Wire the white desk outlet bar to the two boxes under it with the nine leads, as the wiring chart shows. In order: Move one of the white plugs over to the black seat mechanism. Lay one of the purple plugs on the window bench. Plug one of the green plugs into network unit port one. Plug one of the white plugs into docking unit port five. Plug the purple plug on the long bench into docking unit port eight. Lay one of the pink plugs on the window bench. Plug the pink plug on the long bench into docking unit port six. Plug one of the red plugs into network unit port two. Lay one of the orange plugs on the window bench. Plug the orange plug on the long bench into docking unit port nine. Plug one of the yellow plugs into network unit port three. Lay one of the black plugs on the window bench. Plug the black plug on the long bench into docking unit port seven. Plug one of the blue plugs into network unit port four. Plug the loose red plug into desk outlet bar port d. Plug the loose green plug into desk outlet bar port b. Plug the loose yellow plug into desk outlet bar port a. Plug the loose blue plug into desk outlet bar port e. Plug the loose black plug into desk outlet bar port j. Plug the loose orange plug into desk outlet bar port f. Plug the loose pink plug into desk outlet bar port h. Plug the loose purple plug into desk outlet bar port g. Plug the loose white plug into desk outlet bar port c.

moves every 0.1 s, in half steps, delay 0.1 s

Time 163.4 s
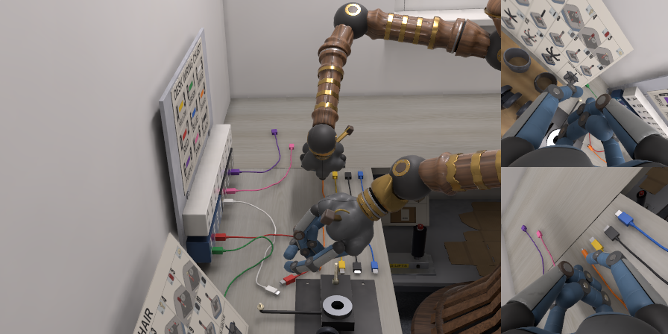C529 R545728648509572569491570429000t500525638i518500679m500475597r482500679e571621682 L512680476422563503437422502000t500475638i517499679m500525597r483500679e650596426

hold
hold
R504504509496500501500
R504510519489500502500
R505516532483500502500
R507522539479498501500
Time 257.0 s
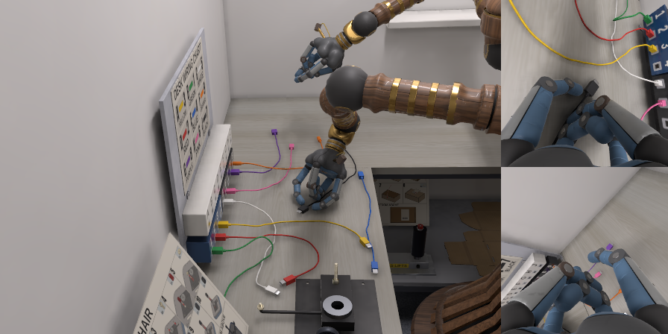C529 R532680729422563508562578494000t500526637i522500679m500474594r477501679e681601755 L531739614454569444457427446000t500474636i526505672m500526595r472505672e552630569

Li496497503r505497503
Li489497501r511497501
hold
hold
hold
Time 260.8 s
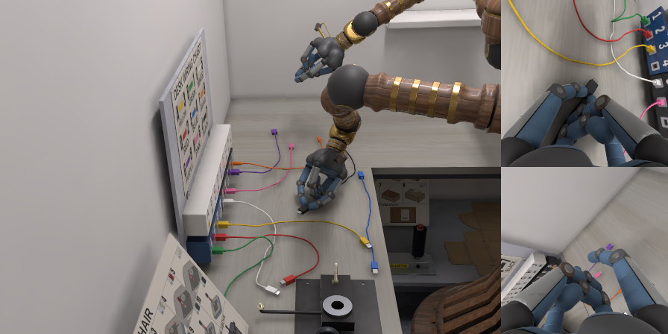C529 R532680729422563508562578494000t500526637i522500679m500474594r477501679e680601755 L531738614453567443457426448000t500474637i513506677m500526594r487506676e553630570

L493504486
L492498484
L491492486
L492486492502502499500r520497487
L490464506500510500500i480498487r520501487e504468501
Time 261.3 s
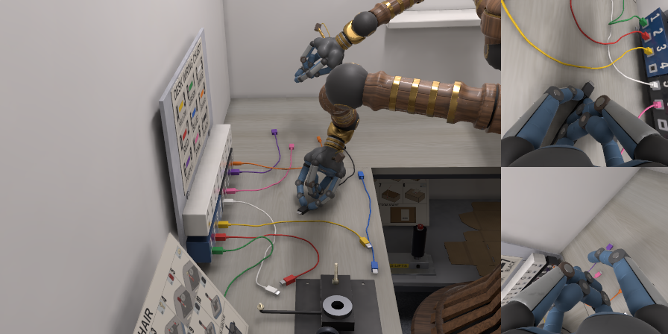C529 R532680729422563508562578494000t500527637i522500679m500474593r477501679e681601755 L529736612454569444456427447000t500473637i513494677m500526594r487494676e552627567

L485444519500520502500i480502487
L475444527500530500500
L465460526500536500500
L459476523501536502500
L459490523501538502500e495492478
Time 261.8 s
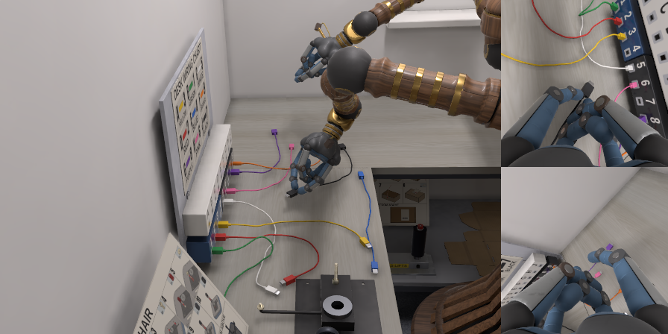C529 R532680729422563508562578494000t500527637i522500679m500474594r477501679e681601755 L521724619440568458444427461000t500474637i513496677m500526595r487496676e552616564

L460494521500538502500e489506469
L458494519500536502500e490504467
L458492521501536502500
L458492521501538502500e490502458
L458492521502538500500e486514449
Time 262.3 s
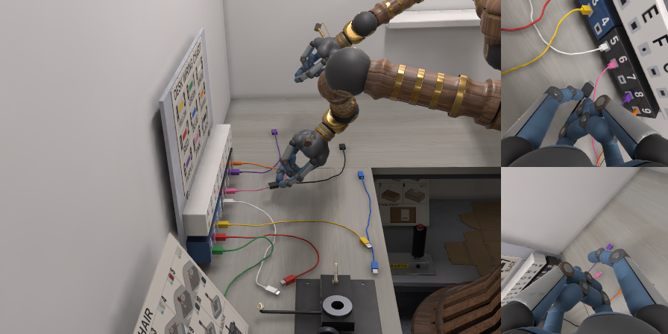C529 R532680729422563508562578494000t500527637i522500679m500474594r477501679e681601755 L509722627428567481435426483000t500474637i513496677m500526595r487496676e550615555

L456494518502538500500e488510450
L455498518501536502500e493500461
L453500517501534502500
L451508515502524500500
L451516509502514500500
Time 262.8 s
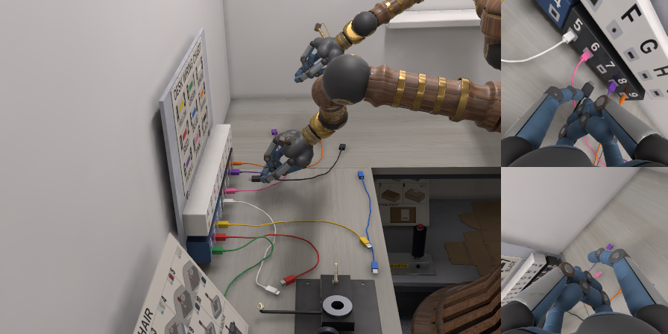C529 R532680729422563508562578494000t500527637i522500679m500474594r477501679e681601755 L495722633426567503433425503000t500473637i513496677m500526594r487496676e548615545

L456522504502508500500
L461520501
L473516500
L486510499e500512510
L494502499
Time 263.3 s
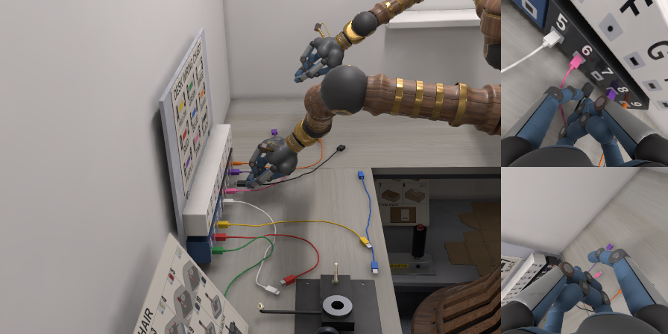C529 R532680729422563508562578494000t500526637i522500679m500474594r477501679e681601755 L486728634426567506434425505000t500474637i513496677m500526594r487496676e547620544

hold
L500498498
hold
hold
hold
hold
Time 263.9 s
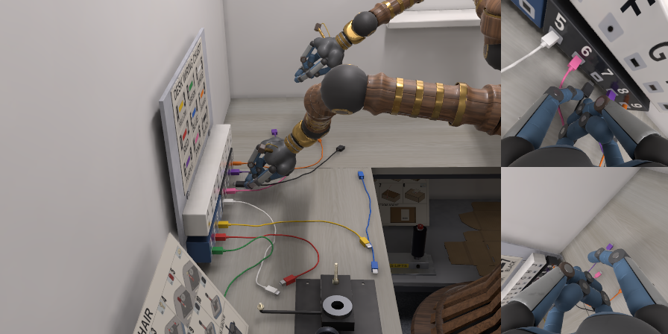C529 R532680729422563508562578494000t500527637i522500679m500474594r477501679e681601755 L485728634426567506434425505000t500474637i513496677m500526595r487496676e547620545

L500494498501500496500
L498490500501498494500
L498492500501498496500
hold
hold
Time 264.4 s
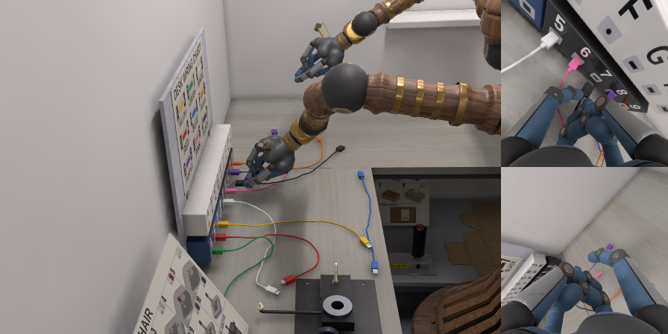C529 R532680729422563508562578494000t500527637i522500679m500474594r477501679e681601755 L485727634428569506431427504000t500474637i513496677m500526595r487496676e547619544

hold
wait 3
L490498500
L479496501498500501500
L479496501
L486494499
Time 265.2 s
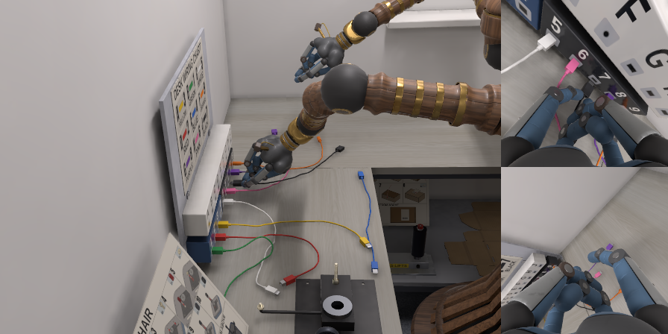C529 R532680729422563508562578494000t500526637i522500679m500474594r477501679e681601755 L482727635427569505432427505000t500474637i513496677m500526595r487496676e547620545

hold
hold
L497498497
hold
L497498497
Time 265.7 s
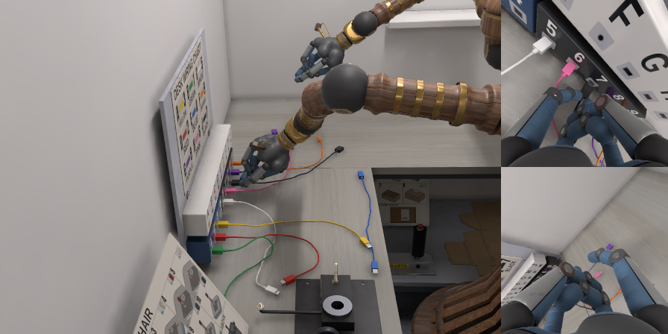C529 R532680729422563508562578494000t500527637i522500679m500474594r477501679e681601755 L481726635428569505432427505000t500473637i513493677m500526594r487495676e547620545

hold
hold
hold
L505500497
L512500495
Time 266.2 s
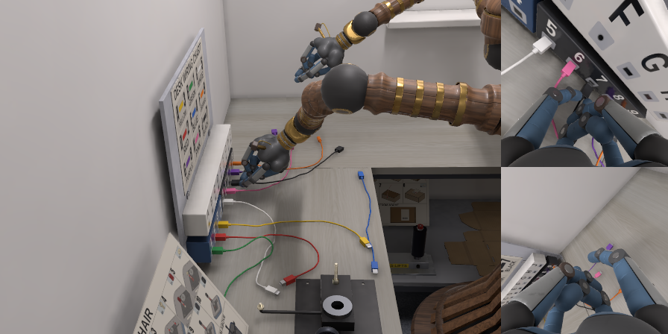C529 R532680729422563508562578494000t500526637i522500679m500474594r477501679e681601755 L481726635427569505432427505000t500473637i513494677m500526594r487496676e547620545

L518498494502500500500
L520494495503502503500
L514494495503502503500
hold
L500498498
